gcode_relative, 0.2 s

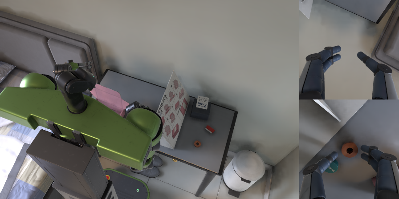R 473 -62 38, 0 0 -100, -81 58 0, 57, tips 0 -38 145, 12 36 146, -12 37 146. L 533 337 388, 80 -33 -50, 10 90 -43, 40, tips 0 29 145, 12 -28 147, -12 -28 146. Base. Camera -331 -396 1633, 51 19 -84, 36 -93 1

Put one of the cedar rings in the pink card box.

T1 G91 G1 X0.0 Y0.6 Z-2.8 A0.0 B0.0 C0.0 S47.8
T1 M100 (thumb) 0.0 3.2 0.0
T1 M100 (index) 0.0 -3.0 0.0
T1 M100 (middle) 0.0 -3.0 0.0
T2 G91 G1 X0.0 Y0.0 Z0.0 A0.0 B0.0 C0.0 S39.6
